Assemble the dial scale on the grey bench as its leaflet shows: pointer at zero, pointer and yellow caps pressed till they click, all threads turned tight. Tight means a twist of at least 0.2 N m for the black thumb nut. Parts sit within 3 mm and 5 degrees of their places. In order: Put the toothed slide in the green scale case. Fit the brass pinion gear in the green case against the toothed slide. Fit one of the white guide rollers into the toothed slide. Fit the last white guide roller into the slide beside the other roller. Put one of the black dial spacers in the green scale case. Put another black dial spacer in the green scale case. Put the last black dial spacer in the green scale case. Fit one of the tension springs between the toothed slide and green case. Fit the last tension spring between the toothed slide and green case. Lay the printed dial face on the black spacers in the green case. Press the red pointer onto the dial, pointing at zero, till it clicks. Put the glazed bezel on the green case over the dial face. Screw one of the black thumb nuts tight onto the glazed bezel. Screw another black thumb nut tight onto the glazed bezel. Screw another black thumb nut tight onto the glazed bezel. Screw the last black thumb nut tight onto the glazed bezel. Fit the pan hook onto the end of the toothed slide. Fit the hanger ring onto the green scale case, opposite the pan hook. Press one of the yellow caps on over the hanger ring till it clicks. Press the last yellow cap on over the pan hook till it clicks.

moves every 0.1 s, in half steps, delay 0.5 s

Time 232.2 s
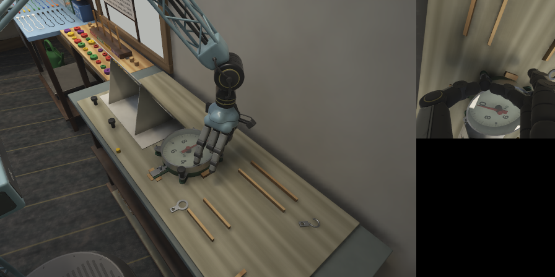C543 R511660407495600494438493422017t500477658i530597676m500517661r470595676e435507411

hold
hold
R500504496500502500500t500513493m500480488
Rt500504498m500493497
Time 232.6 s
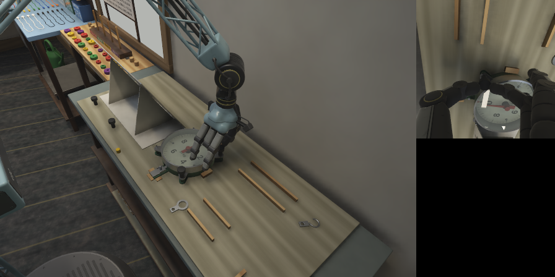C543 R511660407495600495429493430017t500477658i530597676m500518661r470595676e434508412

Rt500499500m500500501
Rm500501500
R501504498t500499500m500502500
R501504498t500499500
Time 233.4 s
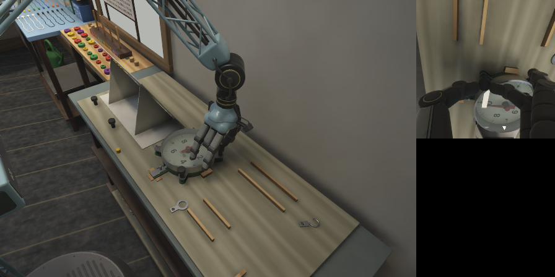C543 R511660407494600495429492430018t500476658i530597676m500518661r470595676e434508413

Rt500501500i500516489r500519487
Rt500503500i500513490r500513491
Ri500510492r500508493
Ri500506495r500504497
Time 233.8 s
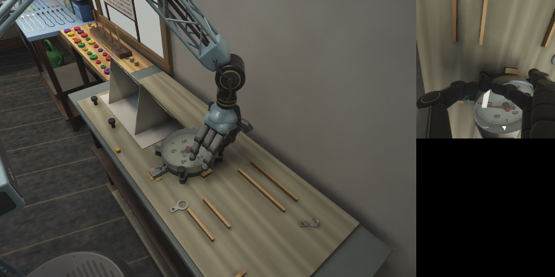C543 R511661407494600495428492431029t500471658i530604672m500524661r470603672e434509413

Rr500502498
Ri500502498
Ri500501499
R500496500t500498500m500502500r500503497
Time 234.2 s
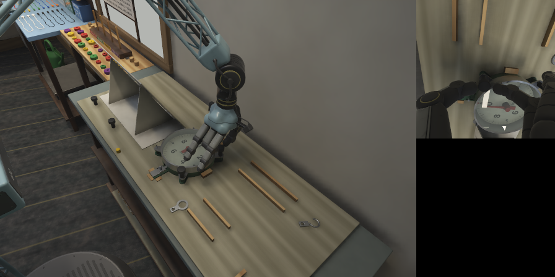C543 R511661407494600495428492431029t500472658i530620661m500524660r470622659e434509413

R495482502500492500500m500503500
R487464505500482500500
R469446513499460502500
R453436519497440501500
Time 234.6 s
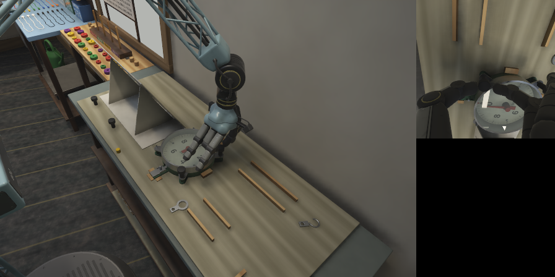C543 R511661407494600495428492431028t500473658i530624657m500524660r470621660e434509413

R442428526496424500500
R435424525495416502500
R433422526495414502500
R433422526496414500500
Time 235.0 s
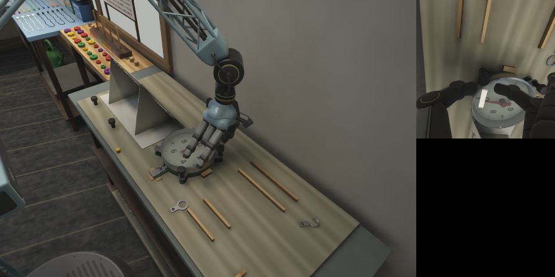C543 R508654408495600494439492421032t500471658i530624657m500527660r470622659e430503411

R432422528496414500500
R432422528496414500500
R435422527496414500500
R435420525496414498500
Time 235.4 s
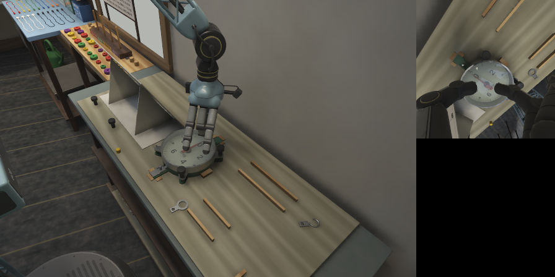C543 R495638413500599490493490401032t500471658i530624657m500527660r470622659e416487405

R433422526496414498500
R434424524496414498500
R434434524498414499500
R435446525498414499500
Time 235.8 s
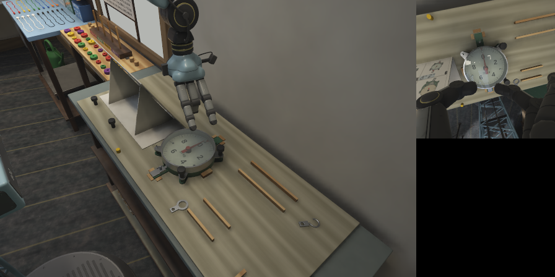C543 R482622419508599489554487417032t500471658i530624657m500527660r470622659e402471393

R435466525498414499500
R435480525499414502500
R435492525499416502500
R436498523499416502500
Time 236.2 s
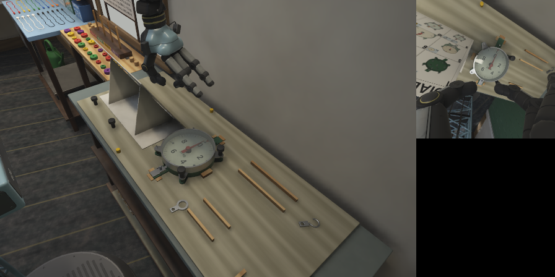C543 R468606424515599495593484466032t500471658i530624657m500527660r470622659e391459376

R436502523499416502500
R440504525501416503500
R441506523501418503500
R441504523502418501500
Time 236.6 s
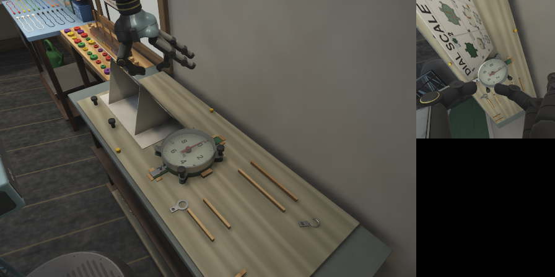C543 R454601430516599504595484528032t500471658i530624657m500527660r470622659e387453364

R440504525502418501500
R441506523499418502500
R440508525499418502500
R439510527499416502500
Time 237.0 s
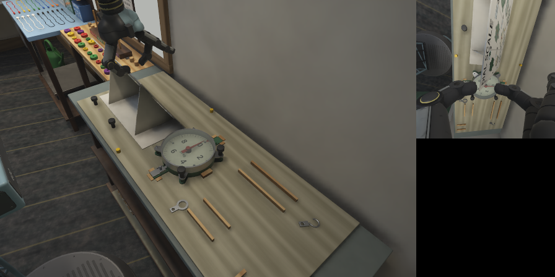C543 R441602435510599512561484578032t500471658i530624657m500527660r470622659e387452359

R437520526499414502500
R439538527501414503500
R449572524501430503500
R462604519499448502500
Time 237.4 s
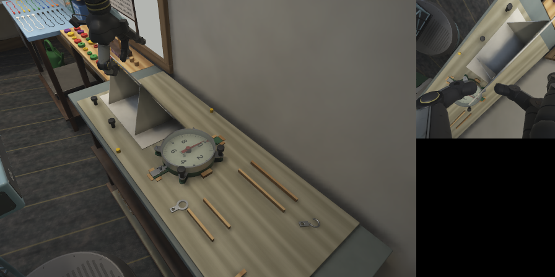C543 R428603440502599515505485599032t500471658i530624657m500527660r470622659e388452358

R471622512499462502500
R476628510501468503500
R479626509502470501500
R479626509502470501500
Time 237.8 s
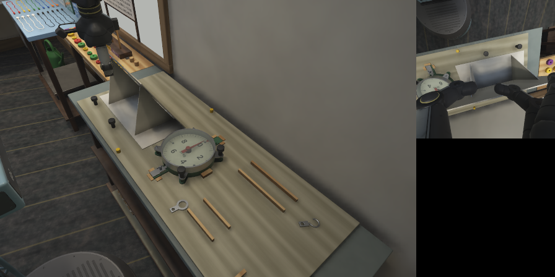C543 R415611445493599514449485585032t500471658i530624657m500527660r470622659e395455364

R479614509502474501500
R482596506501478498500
R488568504501484498500
R492546503501490498500
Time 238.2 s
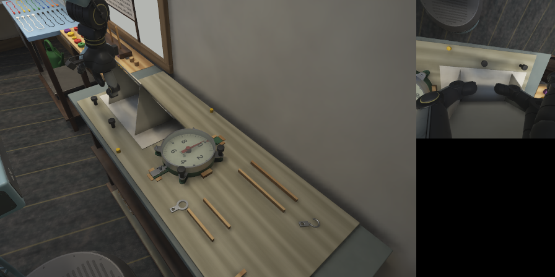C543 R410634447489599511431485571032t500471658i530624657m500527660r470622659e406464379

R497532501502494501500
R496526498502496501500
R498516499
hold
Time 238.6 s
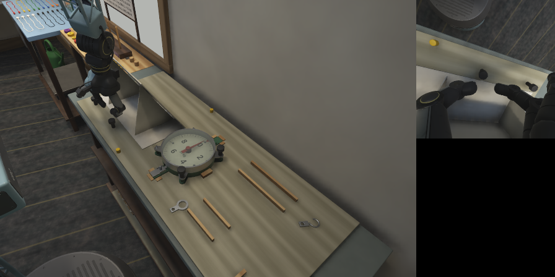C543 R406657449487599508418485555032t500471658i530624657m500527660r470622659e417482399

R500500500
hold
hold
R503510499500492500500
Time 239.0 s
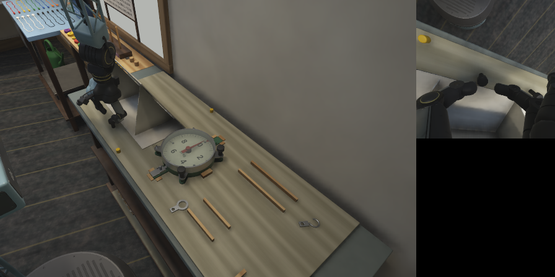C543 R405663449487599508416484552032t500471658i530624657m500527660r470622659e419486403

R505520498500484500500
R504524500500488500500
R504518502
R500510500
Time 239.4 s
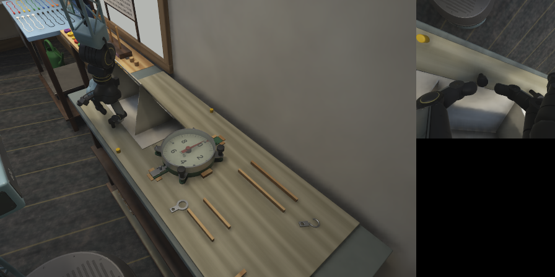C543 R405663449487599509416484552032t500471658i530624657m500527660r470622659e419486403

hold
hold
Rt500503500m500498500r500502498
Rt500506500m500495500
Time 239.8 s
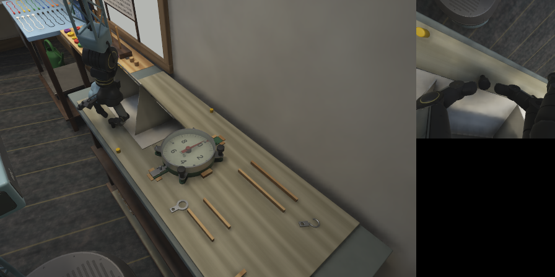C543 R406667449486599508413484546032t500471658i530624657m500527660r470622659e421489405

hold
Rm500495500
Rt500503500m500495500
Rm500495500
Rt500503500m500495500
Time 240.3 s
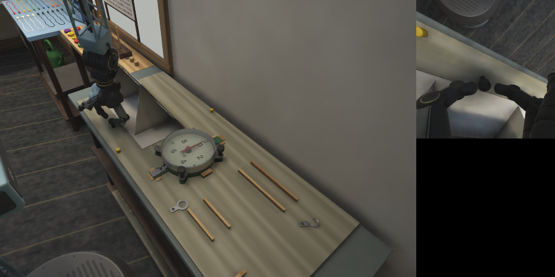C543 R406668449486599508413484546029t500473658i530624657m500526660r470622660e421490406

Rt500499499m500499499
Rt500502498i500497502m500495498r500502498
Ri500495504m500495497r500500499
Rt500504498i500495504m500494498r500499500
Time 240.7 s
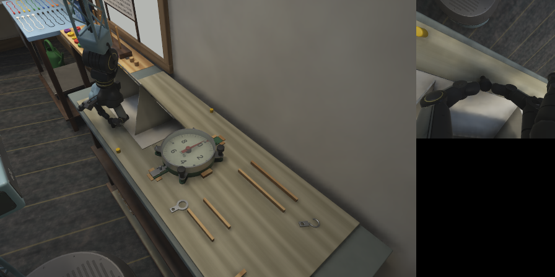C543 R406668449486599508413484546019t500477658i530624657m500520660r470621660e421490406

Ri500497503m500493497r500499500
Rt500505498i500496503m500492497r500501499
Ri500495504r500502498
Rt500506497i500494505m500491496r500502498
